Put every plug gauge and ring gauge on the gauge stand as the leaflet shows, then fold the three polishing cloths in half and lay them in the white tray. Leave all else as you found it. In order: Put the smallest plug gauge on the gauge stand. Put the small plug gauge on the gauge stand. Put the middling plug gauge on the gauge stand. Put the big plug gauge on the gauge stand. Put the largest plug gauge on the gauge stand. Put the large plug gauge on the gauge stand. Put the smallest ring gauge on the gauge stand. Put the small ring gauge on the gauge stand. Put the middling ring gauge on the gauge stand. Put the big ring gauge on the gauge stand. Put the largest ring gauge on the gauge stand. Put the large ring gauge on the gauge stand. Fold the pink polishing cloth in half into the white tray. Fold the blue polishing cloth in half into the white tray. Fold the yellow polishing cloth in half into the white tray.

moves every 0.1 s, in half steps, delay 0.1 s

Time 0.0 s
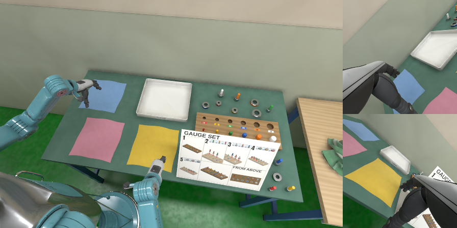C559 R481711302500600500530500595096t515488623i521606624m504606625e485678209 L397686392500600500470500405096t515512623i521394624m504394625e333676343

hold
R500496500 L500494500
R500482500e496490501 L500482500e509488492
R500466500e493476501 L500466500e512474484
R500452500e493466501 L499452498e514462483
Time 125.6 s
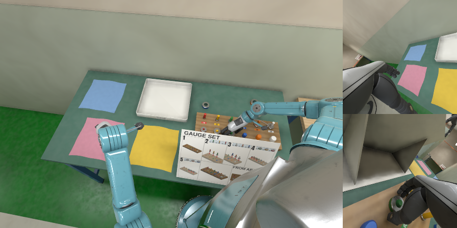C559 R580737363500600501404500473054t515512624i521582626m504581625e646643340 L442661322500600500575500434096t515512623i521394624m504394625e471654247

R502464501
R499448502
R498442504t500498500i500502500m500503500
R491450514500506500500t500496500i500504500m500504500
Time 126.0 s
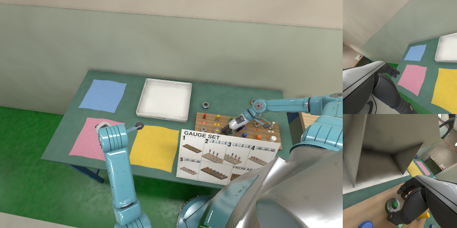C559 R580729363500600501404500473055t515512624i521582626m504581625e648633343 L442661322500600500575500434096t515512623i521394624m504394625e471654247

R484464526499516502500t500497500
R475480539497526501500
R470490550498532499500
R467492557500536500500
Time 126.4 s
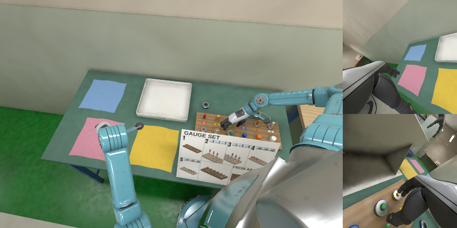C559 R576722369500600500401500487061t515509624i521585626m504585625e646630347 L442661322500600500575500434096t515512623i521394624m504394625e471654247

R467494557500536500500
R467496557500536500500
R467496557500536500500
R466496559500536500500
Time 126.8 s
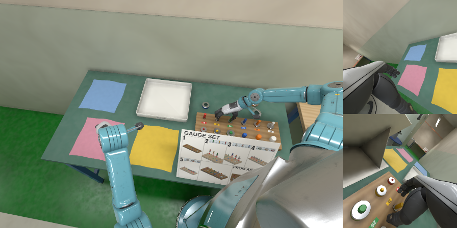C559 R569721381500600500401500513061t515509624i521585626m504585625e642633349 L442661322500600500575500434096t515512623i521394624m504394625e471654247

R467498557500536500500
R468502560500536500500
R469506563500536500500
R466508564502536501500
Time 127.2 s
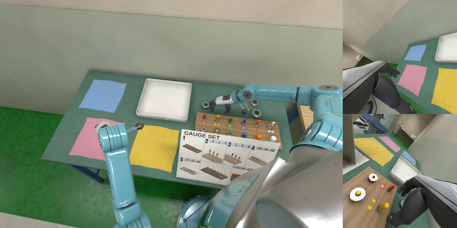C559 R562721394500600499408500538061t515509624i521585626m504585625e636641350 L442661322500600500575500434096t515512623i521394624m504394625e471654247

R466510564502536501500
R469510563500534500500
R470512559500534500500
R475514550501530498500
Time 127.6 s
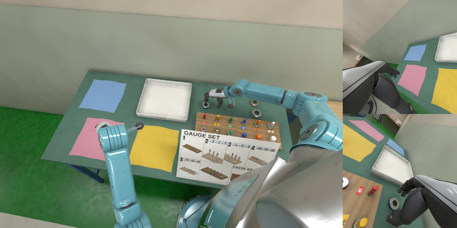C559 R555723408499600499420500561061t515509624i521585626m504585625e625651351 L442661322500600500575500434096t515512623i521394624m504394625e471654247

R480518539503526499500
R487524529502518501500
R491532520
R495538511501502498500
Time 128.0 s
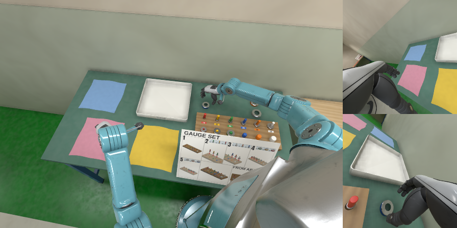C559 R551728416499600499432500573061t515509624i521585626m504585625e616656351 L442661322500600500575500434096t515512623i521394624m504394625e471654247

R498542504
R500544500
R500544500
R500542500
